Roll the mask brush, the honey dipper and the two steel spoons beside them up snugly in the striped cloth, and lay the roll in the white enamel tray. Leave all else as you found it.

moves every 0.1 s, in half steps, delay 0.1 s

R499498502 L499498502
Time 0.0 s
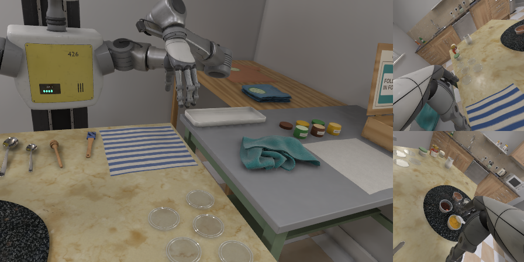C526 R381586378500600500549500413104t509490633i525612635m507613635r489613631e287566407 L496569444500600500451500587104t509510633i525388635m507387635r489387631e530561530

B497503500
B491510500
B481521500
B472531500
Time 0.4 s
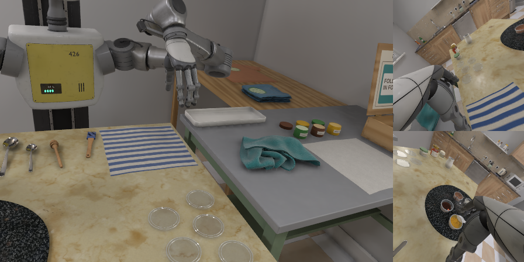C526 R382587380500600501549501413104t509490633i525612635m507613635r489613631e288566409 L496569446500600501451499587104t509510633i525388635m507387635r489387631e531561531

B465539501
B460545501
B457547500
B457548500
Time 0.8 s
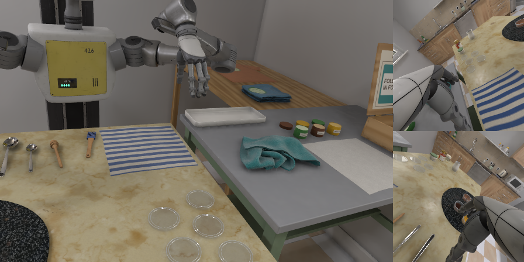C526 R389586399500600500549500413104t509490633i525612635m507613635r489613631e295566428 L503569466500600500451500587104t509510633i525388635m507387635r489387631e537561551

B460545501
B464540501
B471531500
B479523500
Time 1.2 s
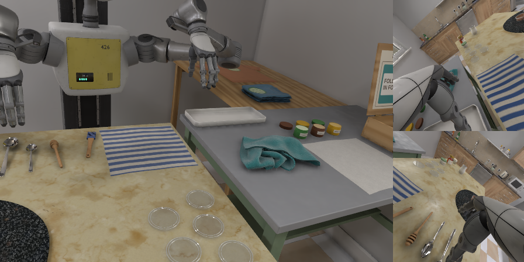C526 R398586426500600500549500413104t509490633i525612635m507613635r489613631e303566451 L512569492500600500451500587104t509510633i525388635m507387635r489387631e545561575

B489512500
hold
hold
hold
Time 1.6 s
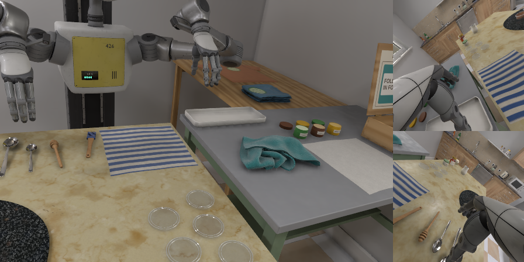C526 R399586431500600500549500413104t509490633i525612635m507613635r489613631e305566459 L514569497500600500451500587104t509510633i525388635m507387635r489387631e548561583

hold
hold
hold
hold
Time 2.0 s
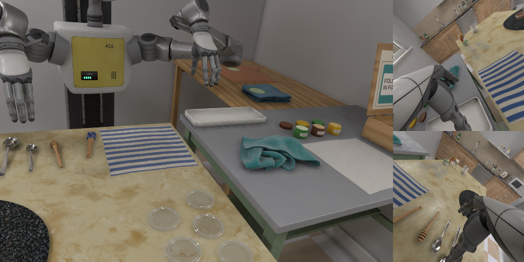C526 R399586431500600500549500413104t509490633i525612635m507613635r489613631e305566459 L514569497500600500451500587104t509510633i525388635m507387635r489387631e548561583

hold
L501500502500502500500
L507504498504510499500e501488511
L521510491511522499500e500466523
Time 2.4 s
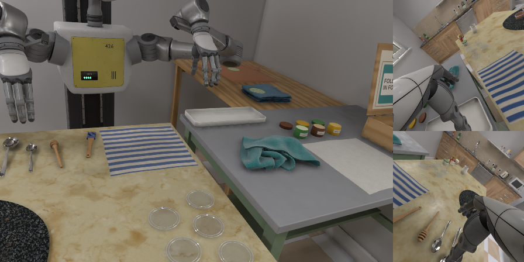C526 R399586431500600500549500413104t509490633i525612635m507613635r489613631e305566459 L514569497500600501452499588104t509510633i525388635m507387635r489387631e548561583

L539514486515534500500e500452537
L561514488513540504500e498444551
L583508492505540505500e495440563
L600500498495536505500e493446571
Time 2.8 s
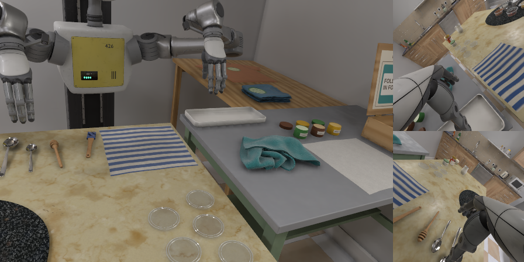C526 R399586431500600500549500413104t509490633i525612635m507613635r489613631e305566459 L523572495500599511474489596104t509510633i525388635m507387635r489387631e548552590

L604494506484528504500e492456568
L595490510483518502500e492468558
L568488510485510500500e493480540
L533492507e497492518
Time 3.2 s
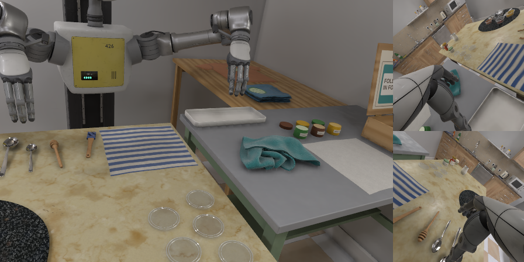C526 R399586431500600500549500413104t509490633i525612635m507613635r489613631e305566459 L541572495499600504491496600104t509510633i525388635m507387635r489387631e546542603

L510496503496500499500e499498504
hold
hold
hold
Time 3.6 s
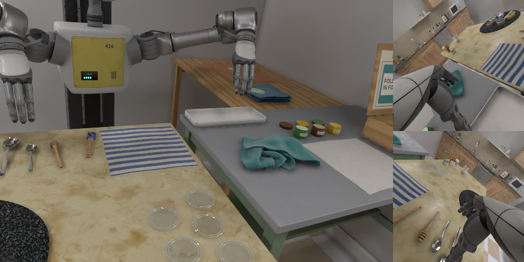C526 R399586431500600500549500413104t509490633i525612635m507613635r489613631e305566459 L546571495500600500493500600104t509510633i525388635m507387635r489387631e545541606

hold
hold
L497496503
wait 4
Ri498500500m499490500r500496501
Ri495500500m498463491r499475498
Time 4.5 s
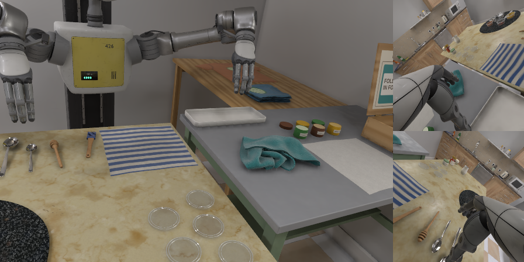C526 R399586431500600500549500413104t509490633i525612635m507613635r489613631e305566459 L545571495500600500493500600104t509510633i525388635m507387635r489387631e545541607

Ri493500500m499442467r499439478
Ri494500499m501450450r500437450
Rm501474460r502462445
Rm501493482r502490464
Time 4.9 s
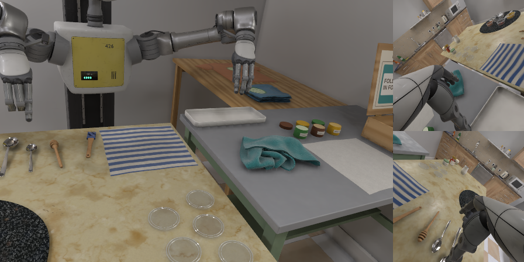C526 R399586431500600500549500413077t509490633i518611635m505554604r488553609e305566459 L545571495500600500493500600104t509510633i525388635m507387635r489387631e545541606

Rm501498493r501501488
Rm500499495r500500496
hold
R503500505501500498500m500500498
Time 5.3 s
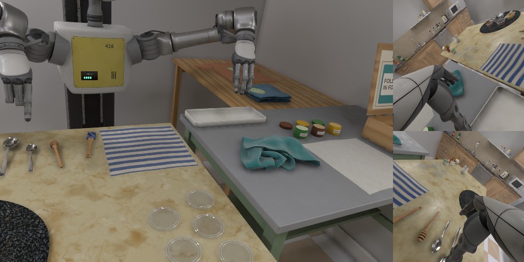C526 R399586431500600500549500413071t509490633i517608636m507547582r489544573e305566459 L545571495500600500493500600104t509510633i525388635m507387635r489387631e545541606

R511502511504498495500
R526506520508496488500e505506497
R538510529513494483500e505506497
R548510538517492476500e507516496
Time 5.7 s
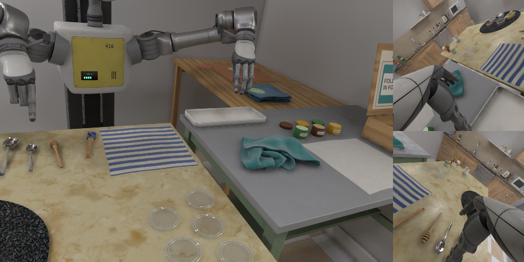C526 R402587433504600503551501414071t509490633i517608636m507547580r489543572e306567459 L545571495500600500493500600104t509510633i525388635m507387635r489387631e545541606

R557510551523492471500e510520494
R566508562530492465500e508518494
R573504574538494461500e510524494
R577496581546496454500e507530496
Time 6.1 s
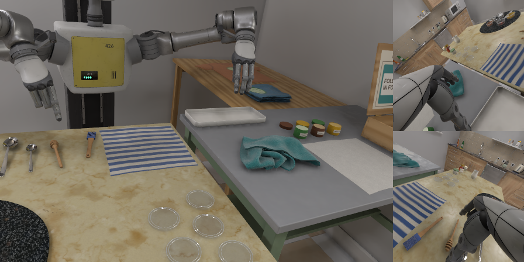C526 R415589443522596519556503417071t509490633i517608636m507547580r489543572e307569458 L545571495500600500493500600104t509510633i525388635m507387635r489387631e545541606

R578484588553496450500e509536496
R576470592564500449500e514536495
R573456591573504447500e516538496
R565442580583508448500e513540497
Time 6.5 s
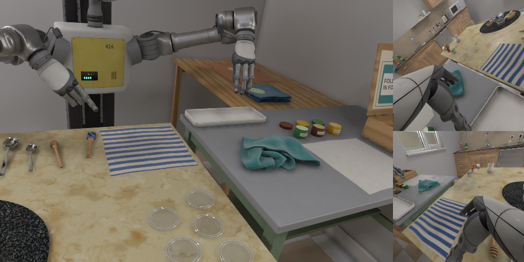C526 R432585462549571551560514421071t509490633i517608636m507547580r489543572e309575457 L545571495500600500493500600104t509510633i525388635m507387635r489387631e545541606

R556428561593512447500e513546499
R548420538603516450500e515548500
R539416515615518453500e516550500
R537420502631516461500e526550497
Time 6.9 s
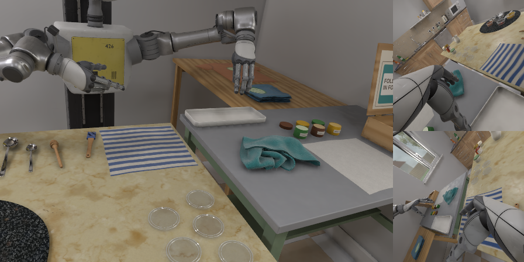C526 R445569476569508571564539434071t509490633i517608636m507547580r489543572e312582457 L545571495500600500493500600104t509510633i525388635m507387635r489387631e545541606

R538432496648510474500e538544492
R544460489656506489500
R551496475657506502500
R549520449651510508500e551524489
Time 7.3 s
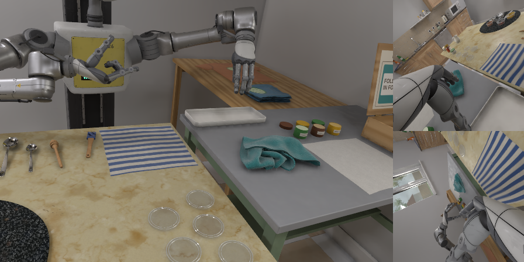C526 R454552473570437534570571486071t509490633i517608636m507547580r489543572e318589455 L545571495500600500493500600104t509510633i525388635m507387635r489387631e545541606

R533520410638520511500e534506491
R514510380623528511500e519484491
R499510369613532510500e507472491
R488520378609532511500e506470493
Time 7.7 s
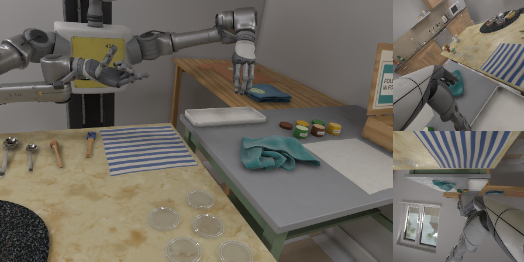C526 R461555457574440469568561542071t509490633i517608636m507547580r489543572e325590453 L545571495500600500493500600104t509510633i525388635m507387635r489387631e545541606

R481536402606532513500e502470494
R479548426604532514500e506470493
R476554450599530517500e506470493
R473560472597528518500e504472495
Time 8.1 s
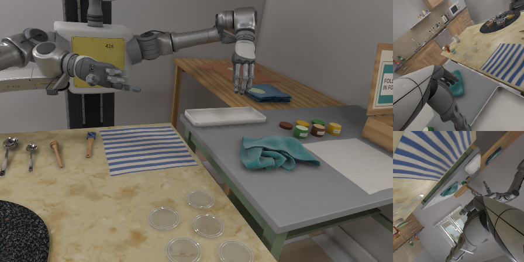C526 R459565430562497422577521560071t509490633i517608636m507547580r489543572e326584452 L545571495500600500493500600104t509510633i525388635m507387635r489387631e545541607

R469558493590526519500e501472496
R466556511583524521500e503472497
R465550528579522524500e507474496
R464544540572520524500e509478496
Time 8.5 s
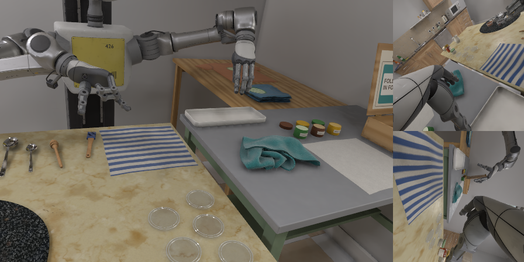C526 R452580428544555429586495550071t509490633i517608636m507547580r489543572e326579451 L545571495500600500493500600104t509510633i525388635m507387635r489387631e545541607

R464534548566518524500
R465526553560514525500
R464518554553512525500
R467512553547510523500
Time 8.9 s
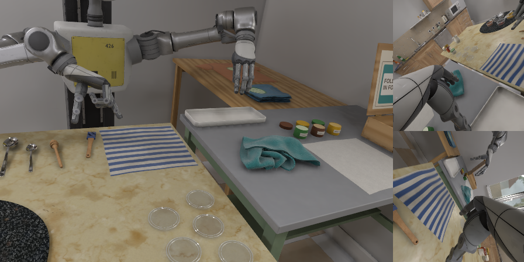C526 R444590438524588460593490534071t509490633i517608636m507547580r489543572e326574451 L545571495500600500493500600104t509510633i525388635m507387635r489387631e545541607

R467506551540508521500
R471502546535506518500e509492498
R474500541529504516500e507498498
R480500534523502513500
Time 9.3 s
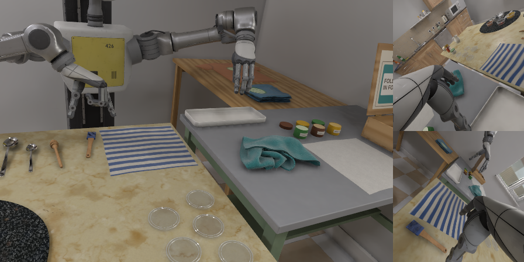C526 R437592450508599486596495526071t509490633i517608636m507547580r489543572e326570451 L545571495500600500493500600104t509510633i525388635m507387635r489387631e545541607

R485498525516502511500
R489496516511500507500
R493498509505500504500
R497498503
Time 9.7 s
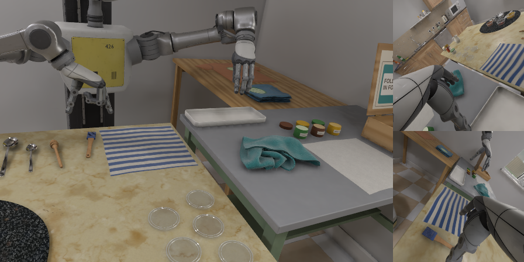C526 R433592456500600499597500524071t509490633i517608636m507547580r489543572e326569451 L545571495500600500493500600104t509510633i525388635m507387635r489387631e545541606

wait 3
R498498501
hold
hold
R498504501t501505501i499500500 Lt500497501i500503501m500503500r500503500
R497512503t501508501i499496500 Lt501494501i500507501m500507500r500507500
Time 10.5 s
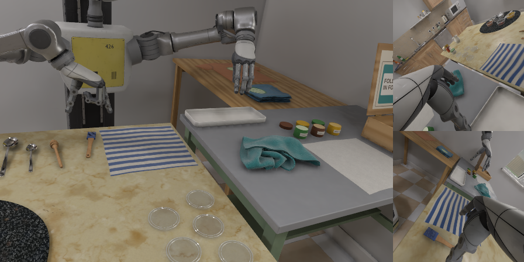C526 R433592456500600500597500524071t509490633i517608636m507547580r489543572e326569451 L545571495500600500493500600104t509510633i525388635m507387635r489387631e545541607

R498516501t502511501i500493500 Lt501491500i500509500m500510500r500509500
R498518501t502511500i500491499 Lt502490500i500510500m500510500r500510500
R498518501t501510499i500491498 Lt502491499i500509499m500510500r500510500
R498516501t502509496i500491495 Lt502491500i500510500m500511500r500511500
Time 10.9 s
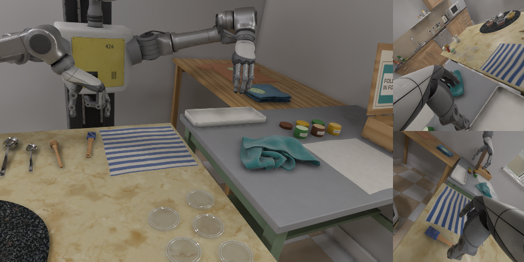C526 R433595456500600500597500524056t511502634i516600636m507547580r489543572e326571451 L545571495500600500493500600086t510500634i525398636m506397635r489397631e545541607

R498514501t502509493i500490492 Lt502490500i500510500m500511500r500511500
R498516501t502509490i500490490 Lt502489500i500510500m500511500r500511500
R498516501t502509492i500490493 Lt502489500i500511500m500511500r500511500
R499516502t501503495i500496496 Lt502489500i500511500m500510500r500510500
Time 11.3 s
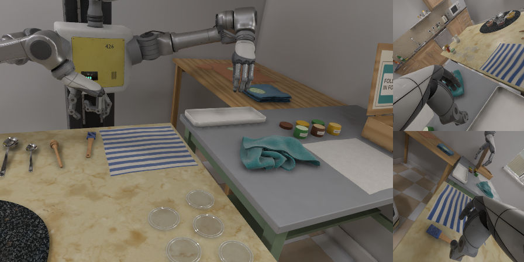C526 R433599456500600500597500524034t514516625i516584626m507547580r489543572e325573451 L545571495500600500493500600057t513486634i525412636m506413635r489412631e545541607

R499516502t500502498i500496499 Lt500497500i500505500m500505500r500505500
R498516501i500498500 Lt500498500i500503500m500503500r500503500
R498516501 Lt500498500i500501500
R498518501t500503500 Lt500496500i500504500m500502500
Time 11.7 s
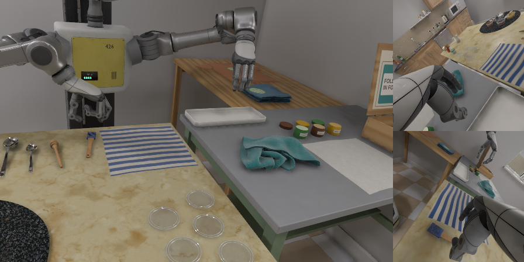C526 R433603456500600500597500524028t514519622i517579624m507547580r489543572e325575451 L545571495500600500493500600043t514480634i525420636m506420635r489420631e545541607

R498518501t500500501i500499500 Lt500500501i500501500m500501500
R498516501t500503500i501496499m500500499r500500499 Lt500499500i500501500
R498514501t500499500i500500499m501500500 L498498501498502499500i500499500
R498514501i500501500m500500501
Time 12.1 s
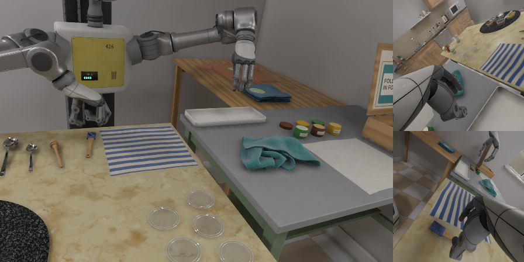C526 R433607456500600500597500524025t515521623i517577623m507547580r489543571e324577452 L545571495500600500493500600040t514478634i525422636m506422635r489420631e545541606

R498510501t500502500m500500501
Rr500500501
hold
hold
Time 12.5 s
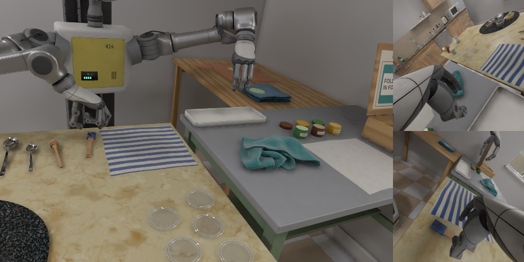C526 R433609456500600500597500524025t515522623i517579623m507547581r489543571e324578452 L545571495500600499494501600039t514477634i525422636m506422635r489420631e545541607

R496526501t500502500i500498500
R493552502t501505500i501495500
R493556502t501505500
R497540503t500503499i500497499m500500499r500500499
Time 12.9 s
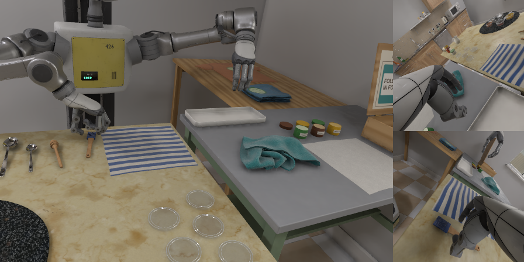C526 R432616456500600500597500524020t515525623i517575624m507547581r489543572e323581452 L545571495500600499494501600039t514477634i525422636m506422635r489420631e545541607

R499526502500500500500t501509498i501492498m500500497r500500497
R499518502t500502500i500499500m500500499r500500499
Rt500505499i500496499m500500499r500500499
Rt499497501i499503501m500500502r500500502
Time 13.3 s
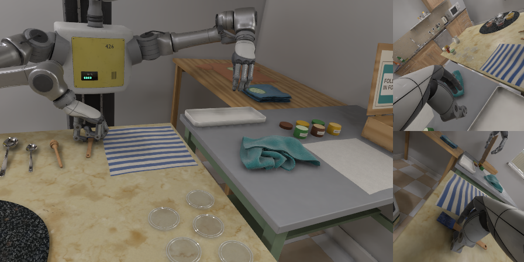C526 R432621456500600500597500524011t517531622i518570622m507547579r489543570e322585453 L545571495500600499494501600039t514477634i525422636m506422635r489420631e545541607

Rt499497501i499504502
R498500501
Rt500501500i500501501
R498498501t501505500i500497501
R498494501
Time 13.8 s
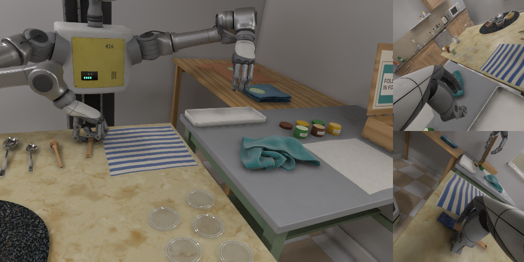C526 R432621457500600500597500524014t516530622i518571623m507547580r489543572e322585453 L545571495500600499494501600039t514477634i525422636m506422635r489420631e545541607

Rt501505500i501496500
Rt501505500i501495500
Rt501505500i501495500
R500498500t501504500i500495500
